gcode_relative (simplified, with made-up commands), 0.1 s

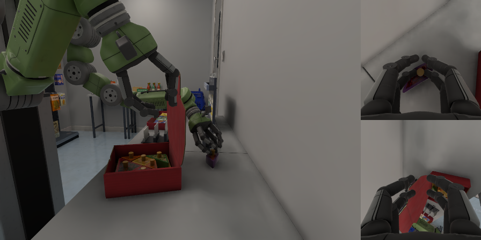R 540 -210 1029, 37 38 -85, -80 -33 -50, 24, tips 18 -20 146, 18 20 147, -18 20 147, -18 -20 146. L 644 115 820, 55 -51 -66, -69 -73 0, 4, tips 18 9 147, 18 -12 147, -18 -15 148, -18 14 148. Base. Camera 654 -579 1083, -19 96 -23, 98 20 1

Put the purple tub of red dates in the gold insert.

T2 G91 G1 X0.0 Y0.0 Z0.0 A0.0 B0.0 C0.0 S0.0
T2 M100 (index) 0.0 1.5 0.0
